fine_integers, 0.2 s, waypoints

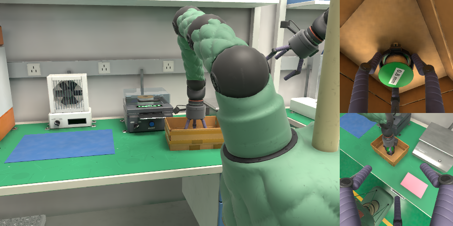R 413 -136 348, 61 44 -66, 78 -48 40, 102. L 630 84 22, -1 0 -100, 97 -22 -1, 70. Camera -550 461 463, 94 -21 -26, -22 -98 0
41315,-13610,34769,-23595,-15806,-12785,10194,62983,8392,2150,-24525,-19513,77,6979

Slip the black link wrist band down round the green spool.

41325,-13630,34779,-23596,-15797,-12776,7293,62991,8384,2152,-24528,-19513,68,8593
